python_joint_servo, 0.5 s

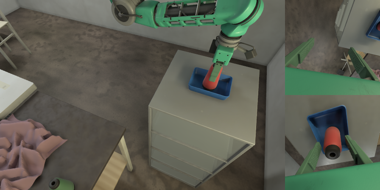R joints 4 -5 21 90 129 135 126, 435 -267 260, 0 0 -100, 0 -100 0, 70. L joints -36 -38 83 65 56 -143 92, 330 -5 378, 0 0 -100, 0 -100 0, 104. Torso joints 462. Camera 392 -799 728, -28 54 -79, 91 42 -3
right.servo_j([0.069, -0.095, 0.370, 1.579, 2.260, 2.357, 2.193])
right.gripper.move(0.070)
left.servo_j([-0.631, -0.656, 1.441, 1.143, 0.981, -2.496, 1.612])
left.gripper.move(0.104)
torso.move(0.462)

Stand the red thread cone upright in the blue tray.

right.servo_j([0.069, -0.099, 0.383, 1.583, 2.243, 2.381, 2.176])
right.gripper.move(0.083)
